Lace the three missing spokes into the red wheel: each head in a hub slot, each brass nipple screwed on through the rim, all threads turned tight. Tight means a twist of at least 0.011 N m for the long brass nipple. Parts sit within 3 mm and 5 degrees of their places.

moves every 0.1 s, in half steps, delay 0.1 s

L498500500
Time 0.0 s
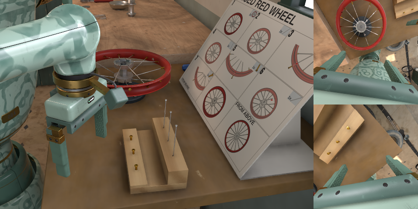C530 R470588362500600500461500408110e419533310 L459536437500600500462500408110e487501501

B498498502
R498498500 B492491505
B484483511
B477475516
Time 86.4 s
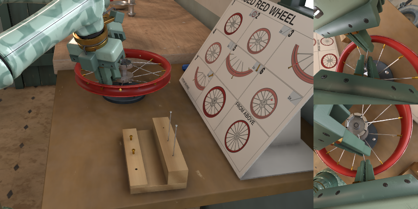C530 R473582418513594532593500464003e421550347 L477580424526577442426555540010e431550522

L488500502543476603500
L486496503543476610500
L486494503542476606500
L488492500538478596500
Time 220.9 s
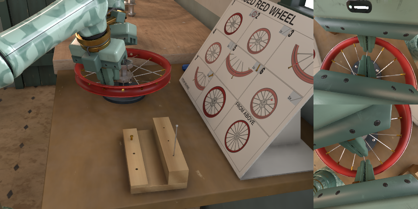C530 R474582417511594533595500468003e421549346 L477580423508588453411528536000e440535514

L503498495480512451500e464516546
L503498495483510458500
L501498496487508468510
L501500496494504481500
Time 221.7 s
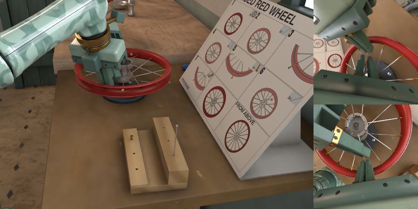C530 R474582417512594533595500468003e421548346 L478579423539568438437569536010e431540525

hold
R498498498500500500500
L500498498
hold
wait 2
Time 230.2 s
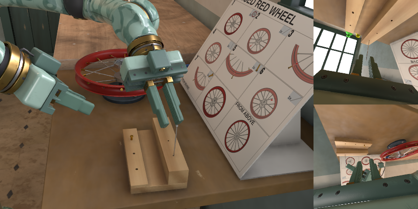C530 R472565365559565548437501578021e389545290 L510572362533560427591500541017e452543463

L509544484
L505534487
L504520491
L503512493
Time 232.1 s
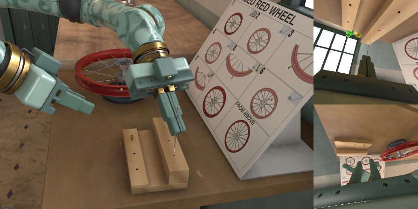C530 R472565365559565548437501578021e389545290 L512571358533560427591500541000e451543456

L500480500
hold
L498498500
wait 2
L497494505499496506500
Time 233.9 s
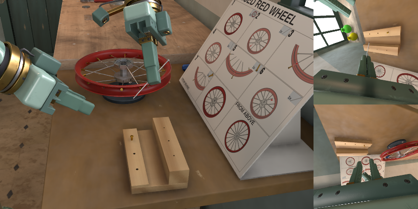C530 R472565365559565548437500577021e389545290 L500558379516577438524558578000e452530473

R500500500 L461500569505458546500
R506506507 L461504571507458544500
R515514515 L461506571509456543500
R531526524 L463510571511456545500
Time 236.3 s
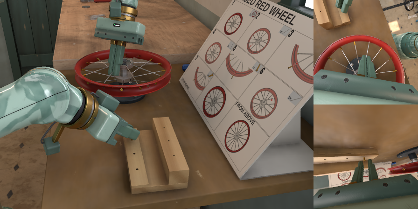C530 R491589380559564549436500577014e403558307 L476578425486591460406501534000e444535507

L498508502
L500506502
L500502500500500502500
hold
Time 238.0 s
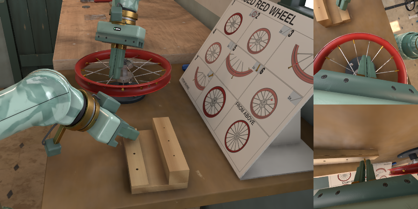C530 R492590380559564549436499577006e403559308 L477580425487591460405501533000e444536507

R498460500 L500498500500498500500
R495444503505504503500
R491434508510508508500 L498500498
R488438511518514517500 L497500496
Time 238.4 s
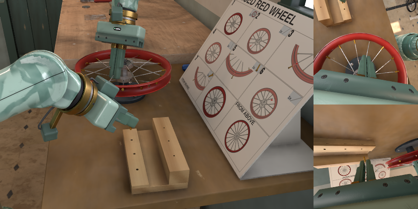C530 R491580381559564549438496579006e404555307 L477580425487591460405501531000e444536507

R484450511528522525500 L497500495
R482464512535528530500 L497500495
R482472514537532533500 L497500495
R483478516538532537500 L497500495
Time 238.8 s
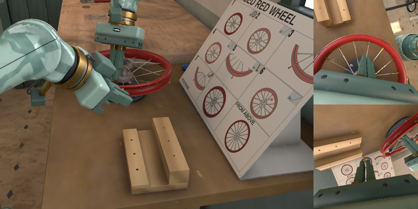C530 R488570383555564553456468584006e405552307 L476580424487591460405501531000e444536507

R481482516537532540500
R479486517537534540500
R479488518537534540500
R479490518535532540500
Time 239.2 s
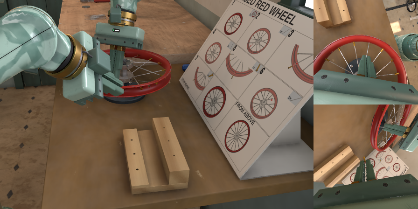C530 R483567387550565558491437578006e405554308 L476580424488591460405501531000e444536506

R479492518533532540500
R477496519533532542500
R477498519533532542500
R477500519531532543500
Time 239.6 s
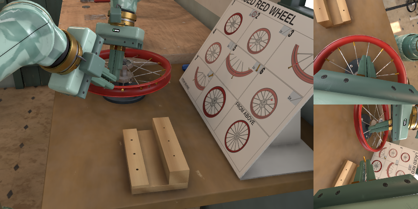C530 R479566391544564563530424557006e406557310 L476580424487591460405501531000e444536506

R477502519530532545500
R477504519530532545500
R477508519530532545500
R479510518528532545500
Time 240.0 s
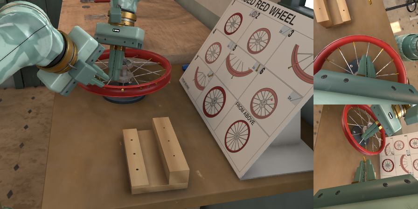C530 R474567395538564567566430529006e406562312 L476580424487591460405501531000e444536506

R482512520526532548500
R482514520526532548500
R483518518526532548500
R483520518524532548500
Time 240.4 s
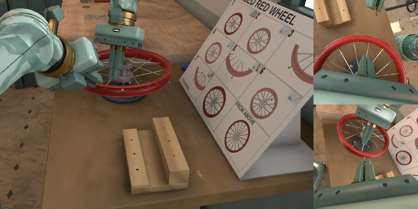C530 R470570399532563571590456498006e405568316 L476580424487591460405501531000e444536506

R485524517522530547500
R487532517519528543500
R489538518515522536500
R493534516511514524500
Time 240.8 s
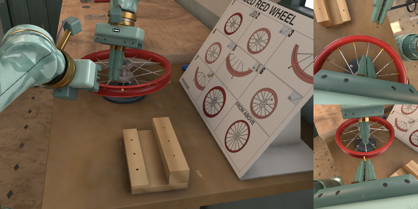C530 R468576403527561574596491473006e403574320 L476580424488591460405501531000e444536506

R496526509507508513500
R497514505
hold
hold
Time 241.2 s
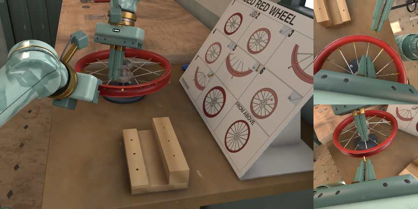C530 R467581405525560575595500468006e402579322 L476580424488591460405501531000e444536506

hold
R502502500 L498500498504500499500
R504504501 L498502498509500496500
R509506502500502500500
R511510504
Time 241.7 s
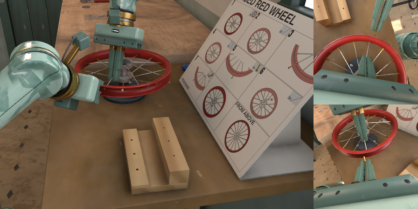C530 R468582405525561575595500468006e402579323 L476581424489592463405501531000e444535506

R511510506
R510506508
R508500509
R504498507
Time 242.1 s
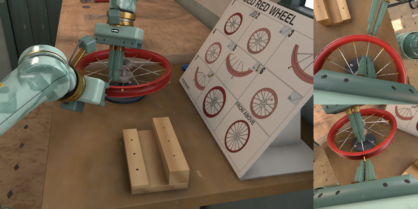C530 R471584407526561575595500467006e403579325 L476580424489592463405501531000e444535505

R501498506
R501498504
hold
R498498500
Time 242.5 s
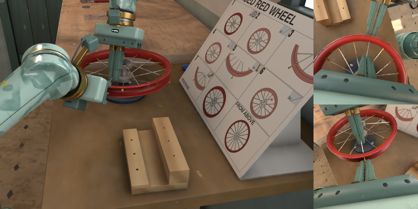C530 R471584408526561575595500467006e404579326 L476580424489592463405501531000e445535505

hold
hold
L497500496496502501500
L497498496493502504500
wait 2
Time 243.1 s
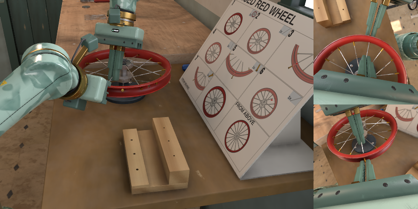C530 R471583408526561575595500467006e404579326 L476580424488591461405501532000e444536506

hold
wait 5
L498500498502498498500
hold
hold
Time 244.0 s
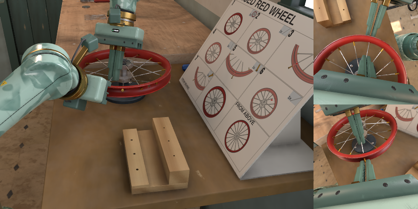C530 R471583408526561575595500467006e404579326 L476580424489591461405501531000e444536506

hold
hold
L497498496498502502500
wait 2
L498500498
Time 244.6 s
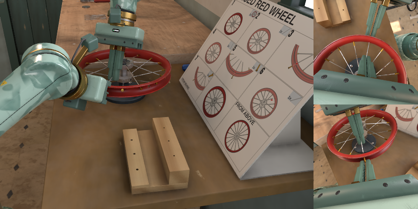C530 R471583408526561575595500467006e404579326 L476580424487591461405501532000e444536506

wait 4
R498498500
R498496502498500500500
hold
R501498504
R501498506
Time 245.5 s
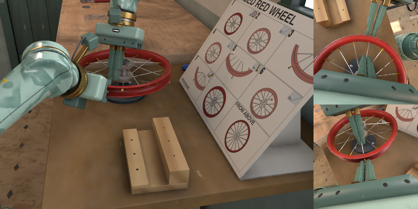C530 R471583408526561575595500467006e404578326 L476580424487591461405501532000e444536506

R501496506
R501498504
hold
R498498500
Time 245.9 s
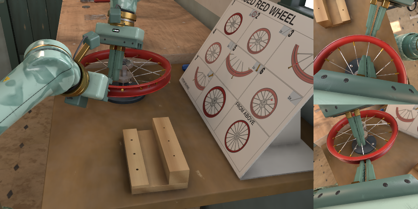C530 R472583409526561575595500467006e405578327 L476580424487591461405501532000e444536506

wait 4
R498498500
R500498502
hold
R500498502
R498498502
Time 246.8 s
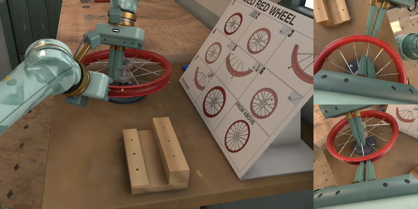C530 R472583410526562575595500467006e405578327 L476580424487591461405501532000e444536506

R498498502500500500510
R498498502502500500508
hold
hold
R500500498498500500500
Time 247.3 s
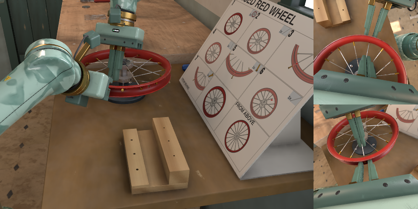C530 R472583410526561575594500467014e405578328 L476580424487591461405501532000e444536506

R497502495488500502500
R496504489477500507500
R493504485473500509500
R493504485475500509500
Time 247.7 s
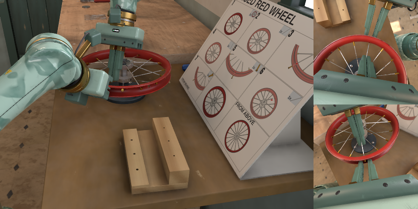C530 R471583409524568569595499467014e407574327 L476580424487591461405501532000e444536506

R496502491483500506500
hold
hold
R498500498500500500487
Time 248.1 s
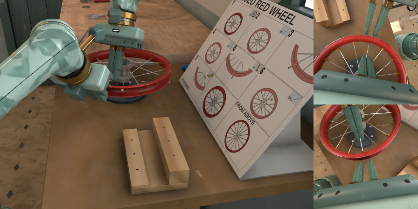C530 R471584407521577560595499467014e410568327 L476580424487591461405501532000e444536506

hold
hold
R500498500
hold
R498498502
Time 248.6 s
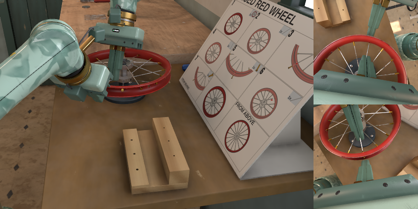C530 R471584407521577560595500467000e410568327 L476580424487591461405501532000e444536506

R499498504
R501498506
R501496506
R502494508
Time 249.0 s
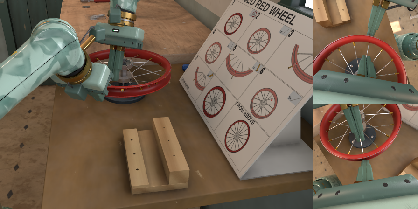C530 R471584408521577560595500467000e411568328 L476580424487591461405501532000e444536506

R502494508
R501494506
R501494504
R501494504
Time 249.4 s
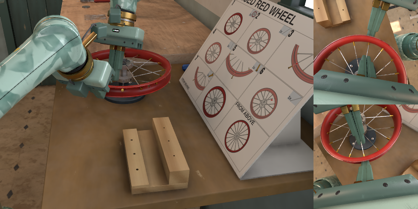C530 R471583409521577560595500467000e412567329 L476580424487591461405501532000e444536506

R501496506
hold
R499496506
hold
R499496506
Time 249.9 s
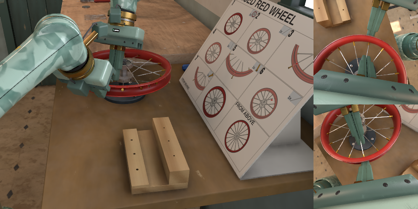C530 R472583410521577560594500467000e412567329 L476580424487591461405501532000e444536506

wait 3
R498498502
R498498498
R494500491
R493502483502500500510
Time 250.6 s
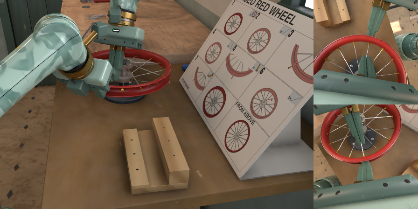C530 R471583409521577560595500467000e412567329 L476580424487591461405501532000e444536506

R491498477500500500507
R492490479496500501503
R494476489491500504500
R498464502485500507500
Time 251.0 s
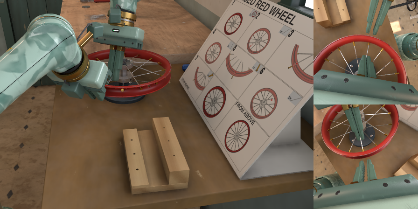C530 R470582405521578559594499467009e411567326 L476580424487591461405501532000e444536506

R506460521477500509500
R511466536471500510500
R513478546471500510500
R513490544475500509500
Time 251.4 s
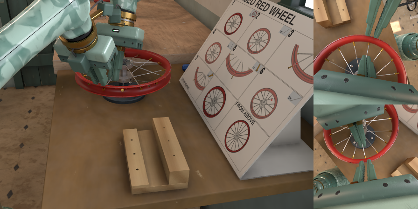C530 R472574411515589544595500467009e418553333 L476580424487591461405501532000e444536506

R511498533483500506500
R506502521488500502500
R502502510
hold
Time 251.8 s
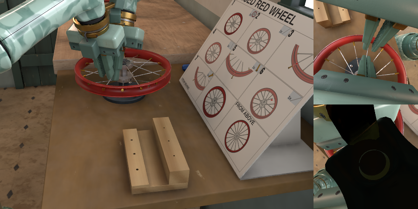C530 R474574417511594533595500467009e422543346 L476580424487591461405501532000e444536506

hold
R500504498500500500500
R500508498
R498514498
R498520498
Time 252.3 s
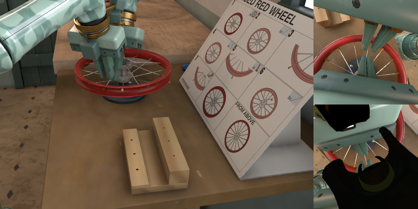C530 R474575417511594533595500467009e422544347 L476580424487591461405501532000e444536506

R498522498
R498520498
R500516498
R500512500
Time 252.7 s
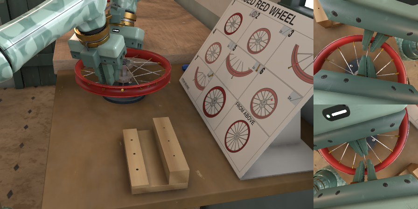C530 R474580417511594533594500467009e421547346 L476580424487591461405501532000e444536506

R498508500
R498504500
hold
R498498500500500498491
